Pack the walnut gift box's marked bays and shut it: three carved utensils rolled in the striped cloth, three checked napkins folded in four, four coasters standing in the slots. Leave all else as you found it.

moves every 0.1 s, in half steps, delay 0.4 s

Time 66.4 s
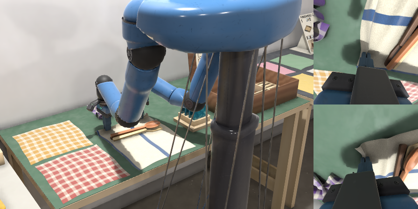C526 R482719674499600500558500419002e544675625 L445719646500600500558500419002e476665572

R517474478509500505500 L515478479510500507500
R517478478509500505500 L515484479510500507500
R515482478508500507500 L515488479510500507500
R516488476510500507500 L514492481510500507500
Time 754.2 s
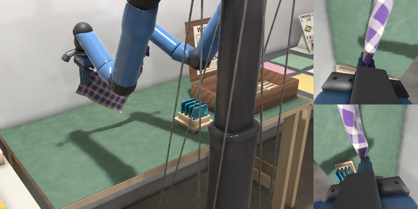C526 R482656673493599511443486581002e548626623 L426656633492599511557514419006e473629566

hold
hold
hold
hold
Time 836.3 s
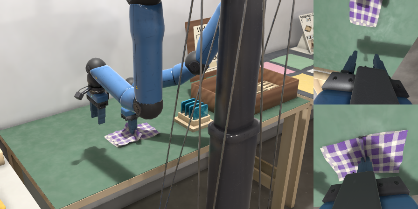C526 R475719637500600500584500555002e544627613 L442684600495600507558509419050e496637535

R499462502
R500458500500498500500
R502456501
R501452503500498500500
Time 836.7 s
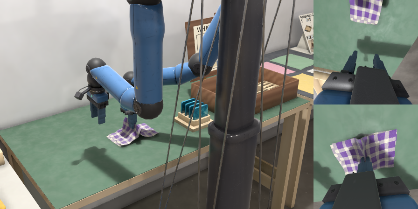C526 R475712637500600500584500555002e547629611 L442684600495600507558509419050e496637535

R501450503
R501450503501498498500
R501450503
R499448504500498500500
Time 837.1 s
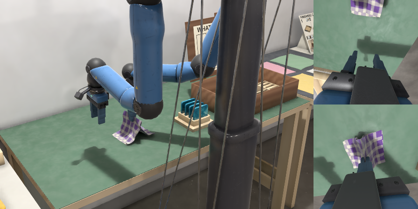C526 R475702637500600500583500556002e549630611 L442684600495600507558509419050e496637535

R501450504
R506450508501498503500
R509448511505498504500
R514448517507500504500
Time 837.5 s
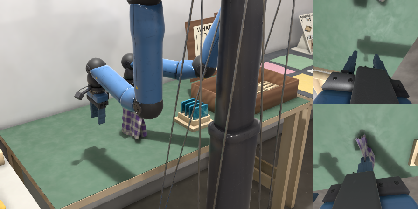C526 R475691638500600501582499557002e551630610 L442684600495600507558509419050e496637535

R517450520507500504500
R520452523507500504500
R521454525505500504500
R525460529505500504500
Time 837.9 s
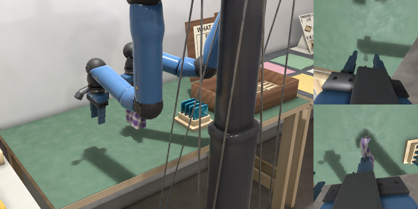C526 R477679640498600503581500558002e552631610 L442684600495600507558509419050e496637535

R529466530508500502500
R534470533508500502500
R537472536505500504500
R539478537505500504500
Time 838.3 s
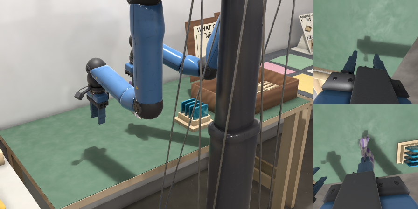C526 R481669645494600508581500558002e555632610 L442684600495600507558509419050e496637535

R534484531
R524488524504500501500
R516494515
hold
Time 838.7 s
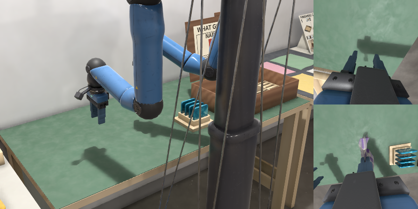C526 R489662653491599512581500558002e559633611 L442684600495600507558509419050e496637535

hold
R500498500
hold
hold
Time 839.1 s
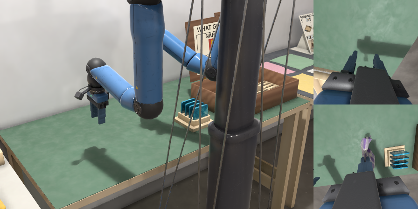C526 R494660657490598514581500558002e563634611 L442684600495600507558509419050e496637535

hold
hold
hold
B500499500
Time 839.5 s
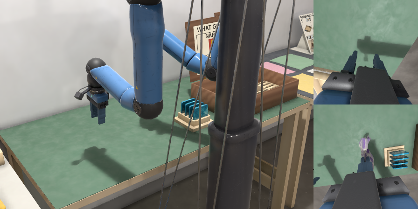C526 R494660657490598514581499558002e563634611 L442684600495600507558509419050e496637535

B500494500
R500500500 B500486500
B499478500
B499472500
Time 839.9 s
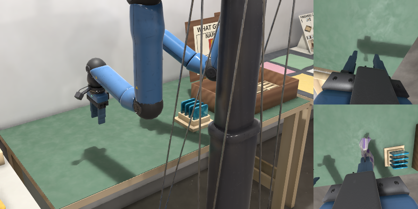C526 R494660657490598514581499558002e563634611 L442684600495600507558509419050e496637535

R509500505499500502500 B499465500
B499459499
B498454499
B498451500
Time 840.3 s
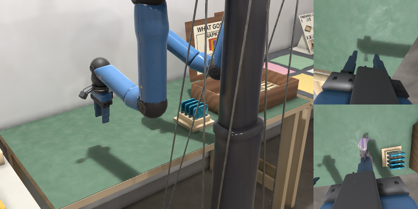C526 R499660661491598515581499558002e567634614 L448684603495600507558509419050e500637538

B498447500
B498444500
B498442500
B499441499
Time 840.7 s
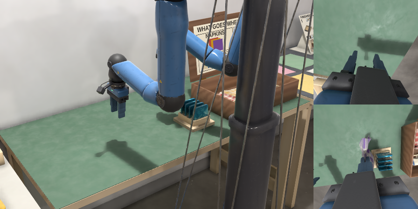C526 R516660672490598514581500558002e582634624 L464684614495600507558509419050e515637548

B499441499
B498442500
B498445500
B498448500
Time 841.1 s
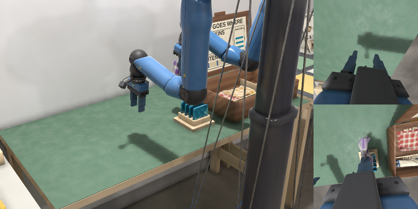C526 R537660685490598515581500558002e603634637 L485684628495600507558509419050e535637561

B498451500
B498455499
B499461499
B499467500
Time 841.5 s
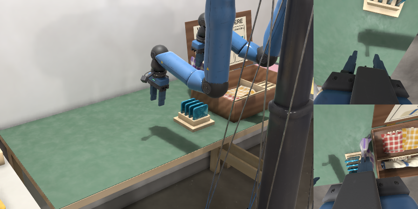C526 R558660700490598514581500558002e624634651 L506683642495600507557509419050e557637575

B500473500
B500480500
B500488500
hold
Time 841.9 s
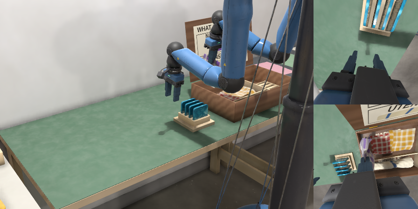C526 R574660710490598514582500558002e641634662 L522683653495600507557509419050e573637586

hold
hold
hold
hold
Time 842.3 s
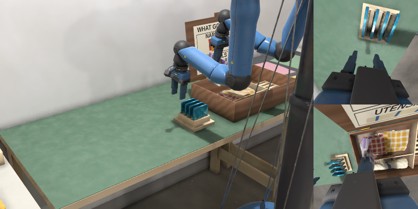C526 R581660715490598514582500558002e648634667 L529683657495600507557509419050e581637591

hold
hold
hold
hold
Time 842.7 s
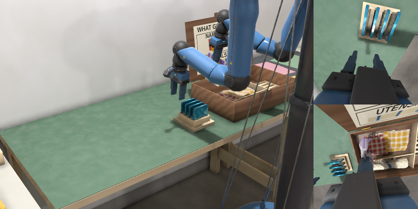C526 R580660714490598515582499558002e648634667 L528684657495600507557509419050e581637591

hold
hold
hold
hold
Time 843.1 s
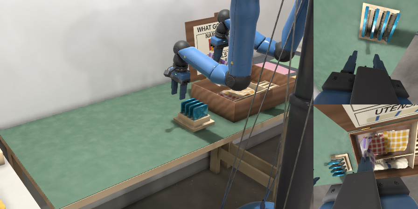C526 R580660714490598514582500558002e649634667 L528683657495600507557509419050e581637591

hold
hold
hold
hold
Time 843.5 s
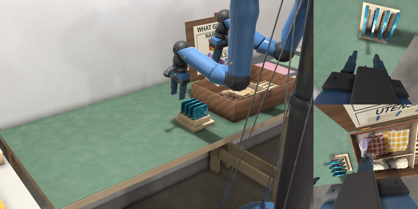C526 R580660714490598515582500558002e648634667 L528684657495600507557509419050e581637591

hold
hold
hold
hold
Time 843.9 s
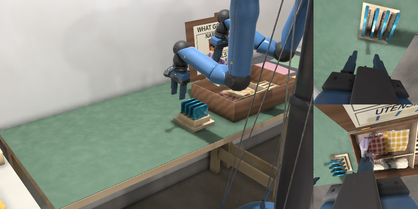C526 R580660714490598515582500558002e649634667 L528684657495600507557509419050e581637591

hold
hold
hold
hold
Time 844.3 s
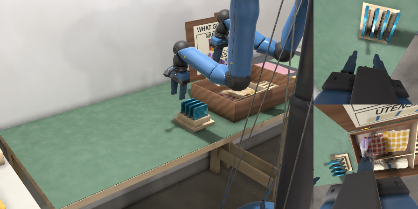C526 R580660714490598514582500558002e648634667 L528684657495600507557509419050e581637591

R502504501 L499500497
R505510504498500499500 L495500496503500499500
R510518507497500497500 L490500493505500497500
R514528510495500496500 L485500489506500495500
R517536514495500496500 L483500486506500495500
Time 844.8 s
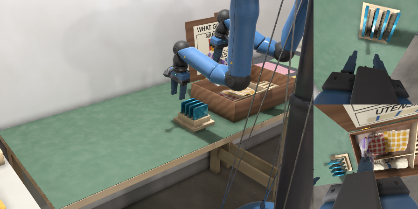C526 R580660714490598515582500558002e648634667 L528684657495600507557509419050e581637591

R521540515495500496500 L479500485508500496500
R522540515493500496500 L479500485508500494500
R522540515493500496500 L479500485508500494500
R521540515493500496500 L478500485508500494500
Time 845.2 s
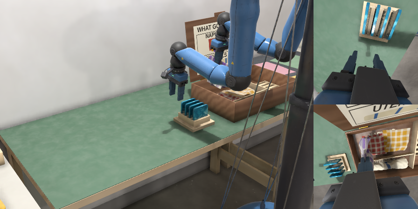C526 R582666716492599511582500558002e649634668 L525684655498599511558510419050e581637591

R519542514493500496500 L478500485508500494500
R517542514495500494500 L479500485508500494500
R515542513495500496500 L482502484508500496500
R515542513494500498500 L482502484508502496500
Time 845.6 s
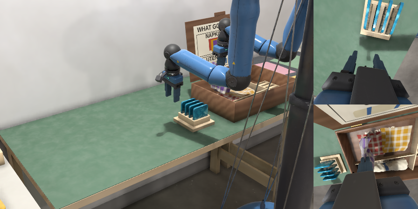C526 R587675720495600506582500558002e651634668 L521684652502599517558513420050e581637592

R517540514494500500500 L483502486508502494500
R522536515494500505500 L485502489506500494500
R526530518493500510500 L485502489506500494500
R528528519489500515500 L486502490506500494500
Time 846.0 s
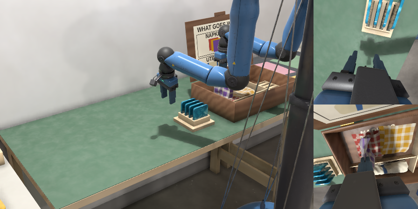C526 R591684723499600501582500558002e652634669 L516684648506597523558515420050e580637593

R530528520488500517500 L488504490507500492500
R528528519488500517500 L488504492507500492500
R528528519488500517500 L488506490506500494500
R525526520488500519500 L488506490506500494500
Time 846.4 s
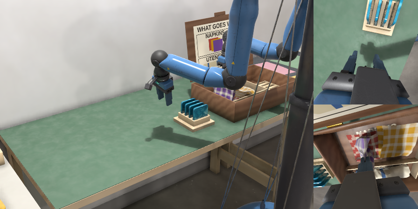C526 R596692726493600495581508558002e653634670 L513685646511595528559517421050e578637594

R524526518486500519500 L488504492508502494500
R526528518486500519500 L488504490508502494500
R526530518485500521500 L488504490506500494500
R526528518485500521500 L488504490506500494500
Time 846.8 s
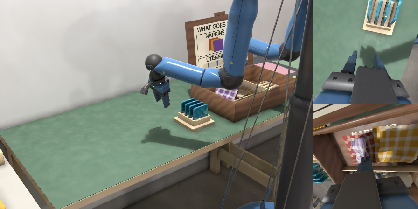C526 R602699730480597486579525556002e657635671 L510686644517593533560517422050e575636595

R526528518486500519500 L488504492506500494500
R526528518485500521500 L488504492507500492500
R528526519485500521500 L488504490507500492500
R526520518488500519500 L488504490506502494500
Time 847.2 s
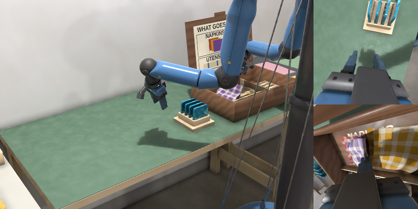C526 R607705735465590475574543552002e658634676 L507687642522590538560519422050e571636596

R522514515489500515500 L492502493506502495500
R515508511493500510500 L493502496
R510504507496500507500 L497502497503500499500
R506502502 L499500497
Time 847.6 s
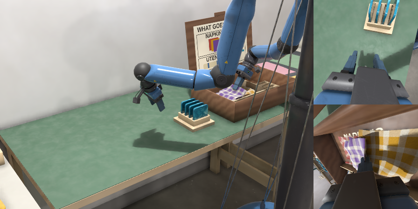C526 R613711739451580465565560547002e659631687 L505688640527586543561519423050e567636597

hold
hold
hold
hold
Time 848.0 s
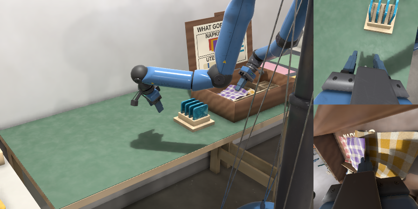C526 R616713741445574462560567543002e660627696 L503689639529584545561520423050e565635597

hold
L502500501
L504500501
hold
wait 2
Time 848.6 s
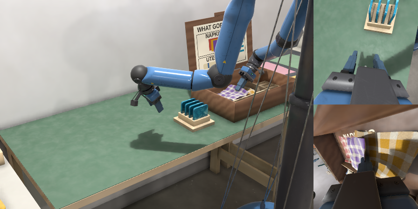C526 R616713741446575462561567543002e660627697 L503689639529584545561520423050e564635597

R500500500498500499517
R502498501
R503496503500500500500
R503496503
R505496504
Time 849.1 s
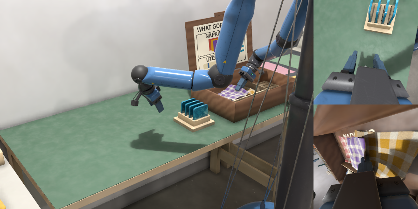C526 R616713741446575462561567543002e660627697 L504689639529584545561520423050e565635597

R507494504
R510492507
R512492508
R512490508
